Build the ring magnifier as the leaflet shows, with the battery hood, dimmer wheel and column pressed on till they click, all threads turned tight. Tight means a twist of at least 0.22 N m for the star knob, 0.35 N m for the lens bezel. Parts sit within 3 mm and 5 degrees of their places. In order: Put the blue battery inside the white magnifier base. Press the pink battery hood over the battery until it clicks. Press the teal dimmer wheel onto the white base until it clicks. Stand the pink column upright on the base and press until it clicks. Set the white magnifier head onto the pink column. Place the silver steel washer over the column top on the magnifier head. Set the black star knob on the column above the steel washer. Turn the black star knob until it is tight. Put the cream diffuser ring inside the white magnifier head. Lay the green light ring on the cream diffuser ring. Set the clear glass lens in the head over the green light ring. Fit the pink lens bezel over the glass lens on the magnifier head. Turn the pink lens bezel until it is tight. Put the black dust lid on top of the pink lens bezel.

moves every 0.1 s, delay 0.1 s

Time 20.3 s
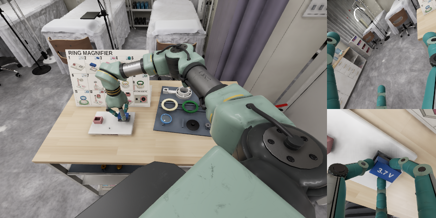C548 R449642366499600499600501501032t500477646i521512646m479512646e517563358 L372574201459509591590519538142t500582647i571459647m429459647e450611132 E460549

R501506500
R501506500
R501506500
R501504500
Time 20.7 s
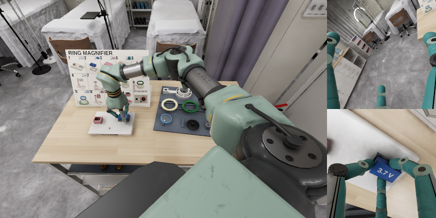C548 R449644366499600499600501501031t500477646i520512646m479512646e516564357 L372574201459509591590519538142t500582647i571459647m429459647e450611132 E460549

R501499500
hold
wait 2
Rt500504499i492495497m510497497
hold
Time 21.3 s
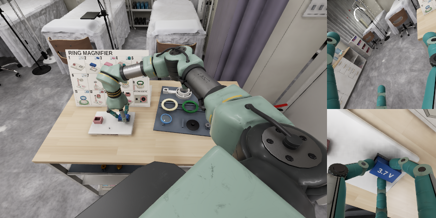C548 R449644367499600499600501501031t500477646i520512646m479512646e516564357 L372574201459509591590519538142t500582647i571459647m429459647e450611132 E460549

hold
R501498499
R501497499
R502497499500499499500
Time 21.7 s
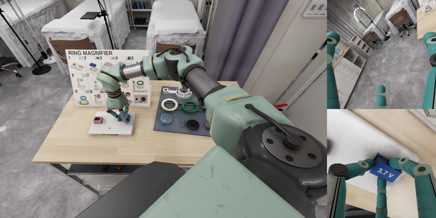C548 R449644366499600499600501501031t500477646i521512646m480513646e516564357 L372574201459509591590519538142t500582647i571459647m429459647e450611132 E460549

R502497498501499498500
R502499498i490497496
R501501498501499499500
R502503499500499500500
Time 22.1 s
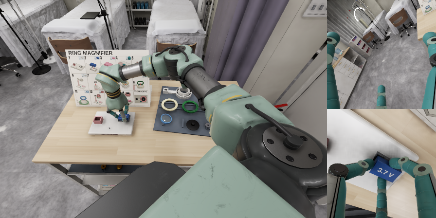C548 R449644366501600500600499502031t500477646i521512646m480513646e516563357 L372574201459509591590519538142t500582647i571459647m429459647e450611132 E460549

R502504499
hold
R501499499
hold
hold
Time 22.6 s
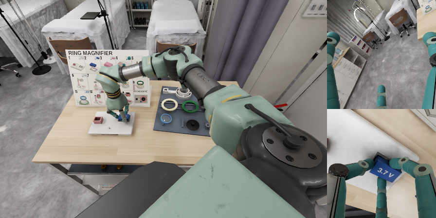C548 R449644366501600500600499502031t500477646i521512646m480512646e515564357 L372574201459509591590519538142t500582647i571459647m429459647e450611132 E460549

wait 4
R502500499
hold
hold
R502501499
R501501499
hold
R501502499
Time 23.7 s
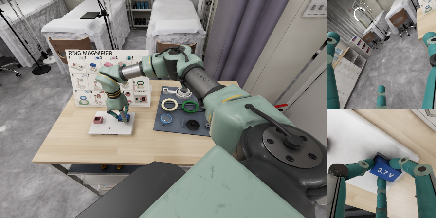C548 R449644366501600500600499502031t500477646i521512646m480513646e515564357 L372574201459509591590519538142t500582647i571459647m429459647e450611132 E460549

R501502500
R501501500
hold
R502500499
R501499499
hold
R501498500
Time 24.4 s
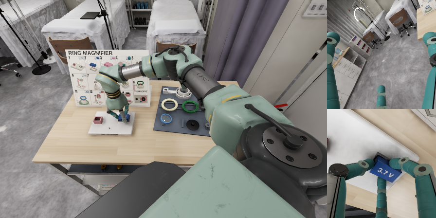C548 R449644366501600499600499502031t500477646i521512646m480513646e515563357 L372574201459510591590519538142t500582647i571459647m429459647e450611132 E460549

R501497501
R501497500
R503496500
R503497499
R503499499
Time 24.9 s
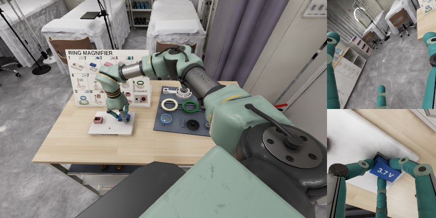C548 R450643366501600499600499503031t500477646i521512646m479513647e516563357 L372574201459509591590519538142t500582647i571459647m429459647e450611132 E460549

Ri490497497m509496496
R502502500
R501502500
hold
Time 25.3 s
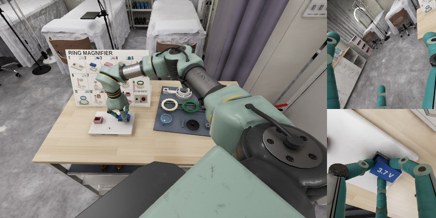C548 R450644366501600499600499502031t500477646i521512646m480512646e516563357 L372574201459509591590519538142t500582647i571459647m429459647e450611132 E460549

hold
R502500499
R503499498
R502499498
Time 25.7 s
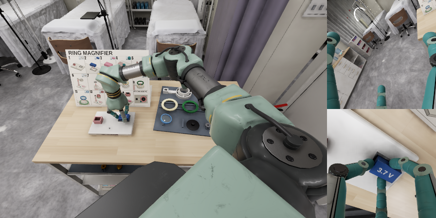C548 R450644366501600500600499502031t500477646i521512646m480512646e516563357 L372574201459509591590519538142t500582647i571459647m429459647e450611132 E460549

R501498498
R501497498
R501498498
R501500499
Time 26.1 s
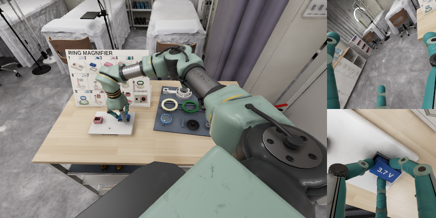C548 R450644366501600500600499502031t500477646i521512646m480512646e516563357 L372574201459510591590519538142t500582647i571459647m429459647e450611132 E460549

R501501499
R501501499
R501502499
R501502498
R500501497
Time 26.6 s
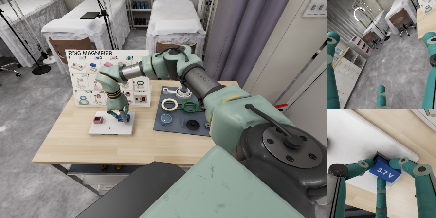C548 R449644366501600500600499502031t500477646i521512646m479512646e516564357 L372574201459509591590519538142t500582647i571459647m429459647e450611132 E460549

R499499498
R500499499
R501500500
hold
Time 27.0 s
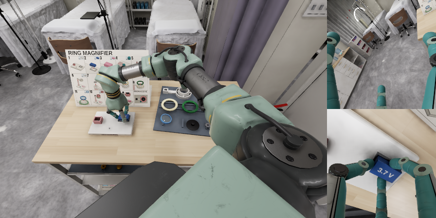C548 R449644366501600500600499502031t500477646i521513646m479512646e515563357 L372574201459509591590519538142t500582647i571459647m429459647e450611132 E460549

R501501500
R501502499
R500501499
R500500500
R499499500
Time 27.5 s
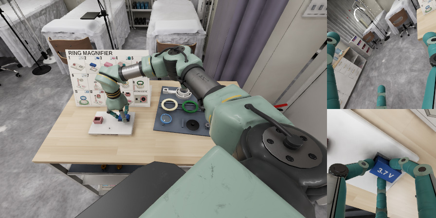C548 R449644366501600500600499502031t500477646i520513646m479512646e515564357 L372574201459509591590519538142t500582647i571459647m429459647e450611132 E460549

Ri492496497m509497497
R501498500
R501498501
R502497502m510497496
